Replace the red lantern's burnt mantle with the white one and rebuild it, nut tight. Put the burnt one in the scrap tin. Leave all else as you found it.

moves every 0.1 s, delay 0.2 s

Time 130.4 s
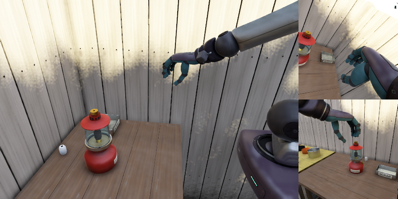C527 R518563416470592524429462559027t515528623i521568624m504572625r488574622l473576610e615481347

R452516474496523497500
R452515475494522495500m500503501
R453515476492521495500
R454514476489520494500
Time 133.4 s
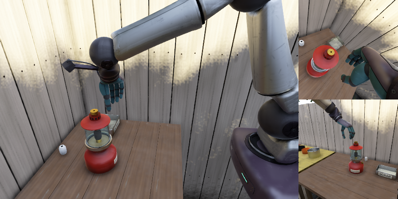C527 R457576396500600500486500599038t514520624i521573625m504573626r488574622l473576610e547488363

B531488500
B515494500
hold
hold
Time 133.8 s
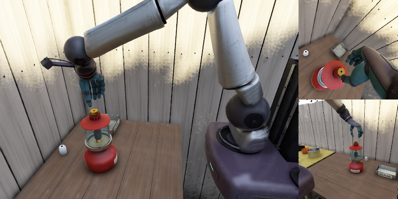C527 R445577402500600500486500599038t514520624i521573625m504573626r488574622l473576610e534488370

hold
hold
hold
hold
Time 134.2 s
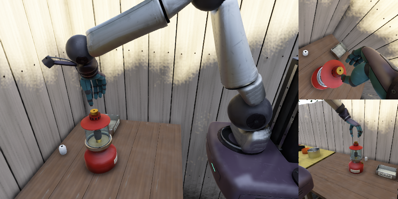C527 R446576401500600500486500599038t514520624i521573625m504573626r488574622l473576610e534488369

hold
R502499500500511500500
R501499500500523500500
R500500501500539500500
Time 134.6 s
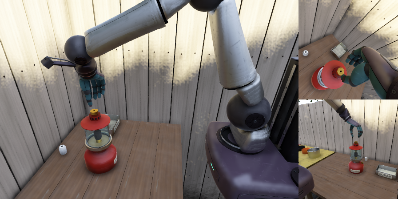C527 R446576401500600500489500599038t514520624i521573625m504573626r488574622l473576610e533489369

R500500500500550500500
R501500500500556500500
R502500500500558500500
R502500500500559500500e458539510
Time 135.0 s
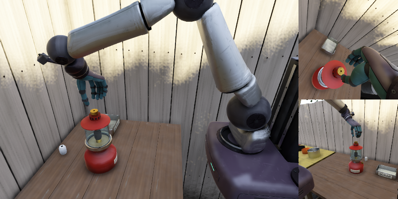C527 R446576401500600500541500591038t514520624i521573625m504573626r488574622l473576610e521496367

R502500501500558500500
R502500501499549499500
R502499501499537499500
R502499501499521500500
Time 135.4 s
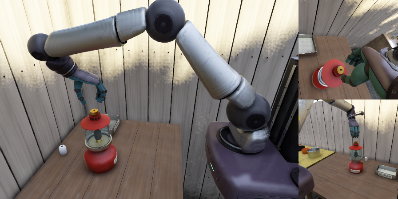C527 R446577401500600500592500540038t514520624i521573625m504573626r488574622l473576610e508509371

R501499501500510500500
hold
hold
hold
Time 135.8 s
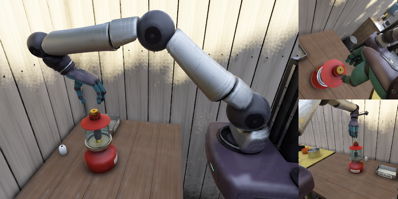C527 R446576401501600500596499527038t514520624i521573625m504573626r488574622l473576610e505513373

hold
R503506502500501500500
R503513503500503500500
R503521503500506500500
R502525503500507501500
